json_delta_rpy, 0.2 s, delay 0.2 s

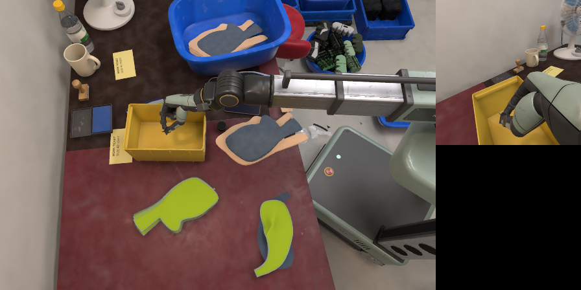R 718 496 147, 5 67 -74, 100 -7 0, 0, tips 15 40 122, 16 55 123, 7 44 66, -10 42 59. Camera 370 682 911, 24 -28 -93, -80 -60 -2

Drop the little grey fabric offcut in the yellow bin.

{"arm": {"grip": 0.30, "thumb": {"thumb_x": 0.1, "thumb_y": 4.3, "thumb_z": 0.2}, "index": {"index_x": 0.4, "index_y": -2.3, "index_z": 0.2}, "middle": {"middle_x": 0.0, "middle_y": 0.2, "middle_z": 4.6}}}
